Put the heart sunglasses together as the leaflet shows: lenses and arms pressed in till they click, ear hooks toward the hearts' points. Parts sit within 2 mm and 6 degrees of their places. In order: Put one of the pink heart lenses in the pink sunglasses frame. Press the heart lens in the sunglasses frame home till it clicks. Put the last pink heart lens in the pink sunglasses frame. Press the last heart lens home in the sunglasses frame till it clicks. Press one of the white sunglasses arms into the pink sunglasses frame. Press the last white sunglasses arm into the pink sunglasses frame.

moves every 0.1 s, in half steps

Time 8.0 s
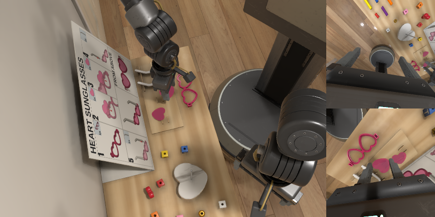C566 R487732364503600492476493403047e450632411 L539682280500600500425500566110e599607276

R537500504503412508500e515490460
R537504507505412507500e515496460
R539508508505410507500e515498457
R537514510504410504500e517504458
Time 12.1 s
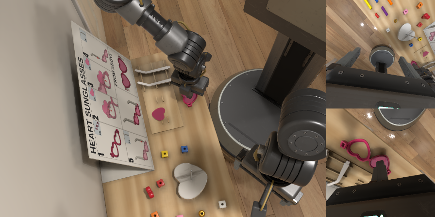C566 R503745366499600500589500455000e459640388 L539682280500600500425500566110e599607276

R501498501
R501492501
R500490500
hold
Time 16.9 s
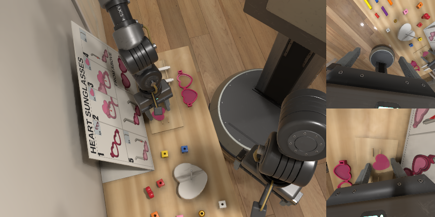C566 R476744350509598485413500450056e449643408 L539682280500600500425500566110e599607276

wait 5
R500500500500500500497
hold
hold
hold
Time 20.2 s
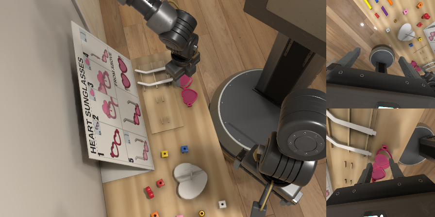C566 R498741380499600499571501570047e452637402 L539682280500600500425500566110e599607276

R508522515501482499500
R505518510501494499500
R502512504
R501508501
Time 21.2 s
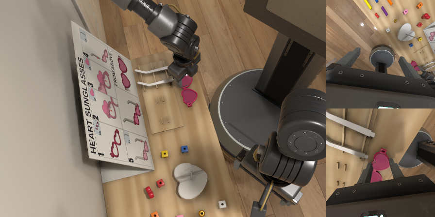C566 R499744381500600499568501574047e452642402 L539682280500600500425500566110e599607276

hold
hold
R500500500500500500508
hold
hold
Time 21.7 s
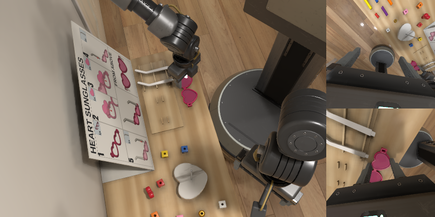C566 R499744381499600499568501574055e452642401 L539682280500600500425500566110e599607276

hold
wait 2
R501496501500500500460
R501494501500500500460
R502494504500500500460
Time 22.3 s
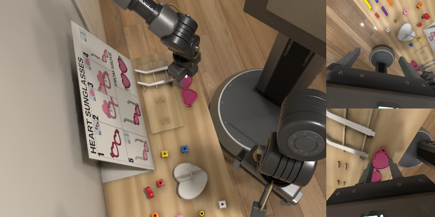C566 R499743381499600499568501574037e452641402 L539682280500600500425500566110e599607276

R503498506501500499460
R502502504501500499470
R500504503
R501506501
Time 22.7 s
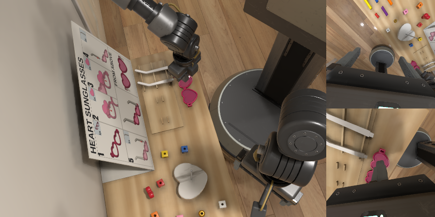C566 R499744382500600500568500574000e451642402 L539682280500600500425500566110e599607276

R501508501
R501510501
R500508500
R500506500
R500504500
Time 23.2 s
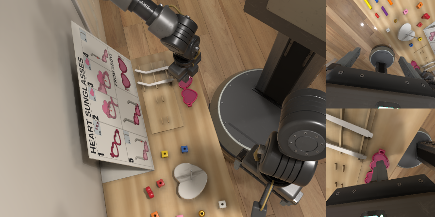C566 R499745382500600500568500574000e451643402 L539682280500600500425500566110e599607276

R500498500
R500492500
R500490500
hold
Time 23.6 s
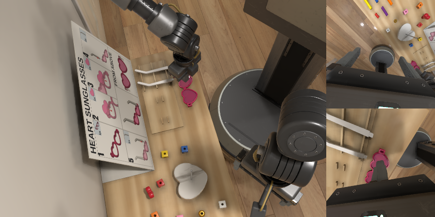C566 R499744382500600500568500574000e451642402 L539682280500600500425500566110e599607276

hold
hold
hold
R490486499500488500524
R477470498500472500500
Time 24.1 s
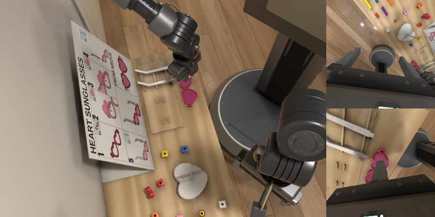C566 R499743382500600500566500575002e451641403 L539682280500600500425500566110e599607276

R448448498499452501500e485446560
R419436502500436500500e483438593
R399440515500420500500e481450618
R394460530500412500500e482478625
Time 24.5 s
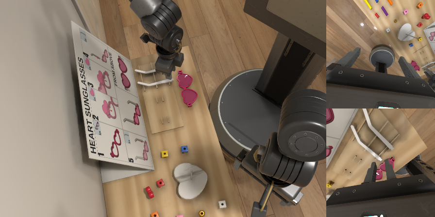C566 R484732382500600500529500596024e448631420 L539682280500600500425500566110e599608276

R410492539500418500500e483520610
R432520541501432501500e486540583
R462530530501454501500
R482528516501474501500
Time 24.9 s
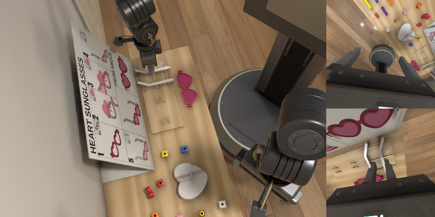C566 R470733390500600500482500598024e445636438 L539682280500600500425500566110e599607276

R496516507
R500508503
hold
hold
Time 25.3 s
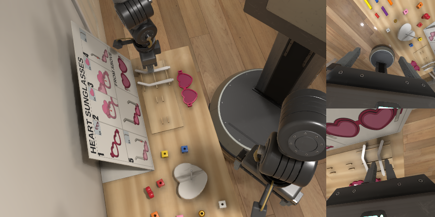C566 R469735391500600500478500597024e445637438 L539682280500600500425500566110e599607276

hold
R501508499
R501516496
R500528497
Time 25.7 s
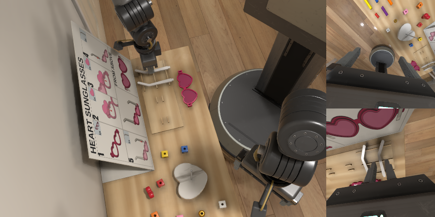C566 R469738390500600500478500598024e445638438 L539682280500600500425500566110e599607276

R499532499
R500528500
R501518499
hold
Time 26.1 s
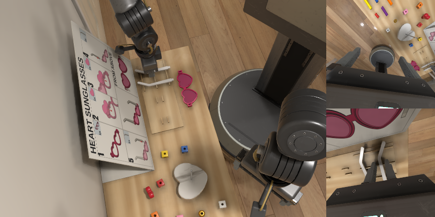C566 R469742390500600500478500598024e444642436 L539682280500600500425500566110e599607276

R500502500
hold
hold
R500500500500500500476
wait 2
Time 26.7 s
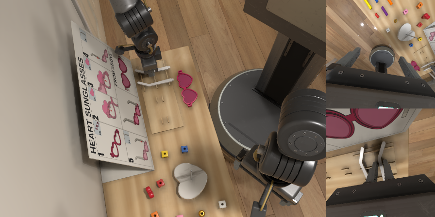C566 R469743390500600500478500598010e444642436 L539682280500600500425500566110e599607276

hold
hold
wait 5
R503488497500512500500
R507474493500528500500
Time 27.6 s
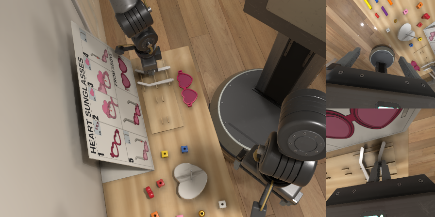C566 R469742390500600500480500598008e444642436 L539682280500600500425500566110e599607276

R517456475500550500500
R529448456500570500500e508462450
R541456435500582500500e511464423
R548476422500588500500e515478407
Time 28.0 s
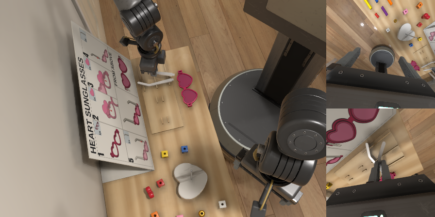C566 R474733382500600500524500597008e446635427 L539682280500600500425500566110e599607276

R552504414500588500500e520500393
R550526413500584500500e523518393
R542538427499568499500e523530410
R532540445497552500500
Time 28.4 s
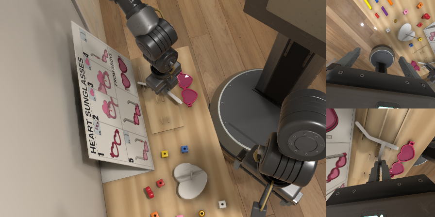C566 R484737365500600501572500569008e450638406 L539682280500600500425500566110e599607276

R520534467497534500500
R512528481499522501500
R505518488500512500500
R503516494500506500500
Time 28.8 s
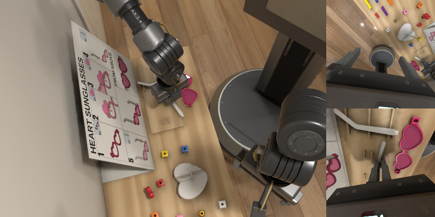C566 R487743360500600500584500555008e452643400 L539682280500600500425500566110e599607276

R501510496
R501506499
R500502500
hold
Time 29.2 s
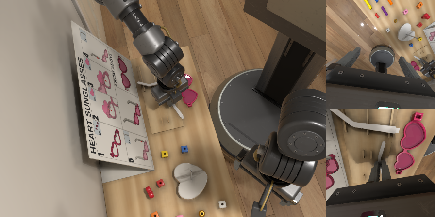C566 R487744360500600500584500554008e453644399 L539682280500600500425500566110e599607276

hold
R501500501500500500515
R501500501500500500510
hold
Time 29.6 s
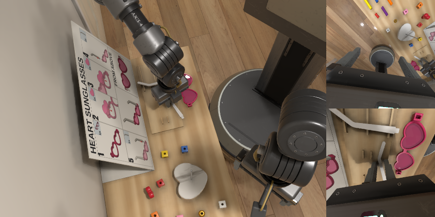C566 R487744360500600500584500554018e452644399 L539682280500600500425500566110e599607276

hold
hold
hold
R500500500494500495500
R500498500483500489500
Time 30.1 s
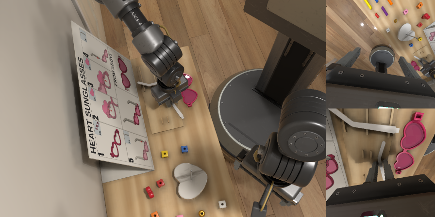C566 R487744360502600497584500554018e452644400 L539682280500600500425500566110e599607276

R500496500468500479500
R501494501455500469500
R500494503446500464500
R500494500440500461500
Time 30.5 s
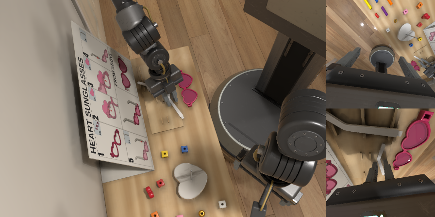C566 R488743360522592467584499554018e445652427 L539682280500600500425500566110e599607276

R500494497439500463500
R499496499439500463500
R499496499446500467500
R496498499459500476500
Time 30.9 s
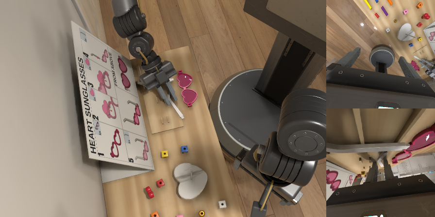C566 R488742359541566437584500555018e447664455 L539682280500600500425500566110e599607276

R499500499475500485500
R500500500
hold
hold
hold
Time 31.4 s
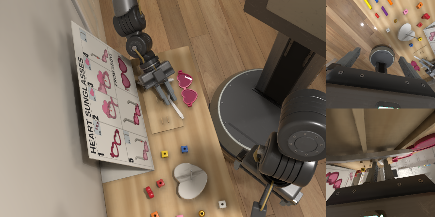C566 R487742359544559432584500555018e448667459 L539682280500600500425500566110e599607276

R500500500499500499482
hold
hold
hold
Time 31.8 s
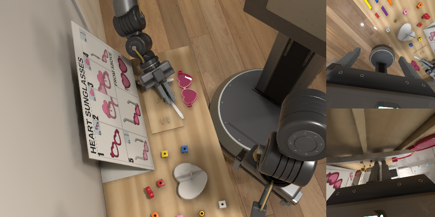C566 R487743359544558432584500555007e448667460 L539682280500600500425500566110e599607276

hold
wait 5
R504488498511500502500e492480485
R513472495526502507500e486460465
R528446490550504514500
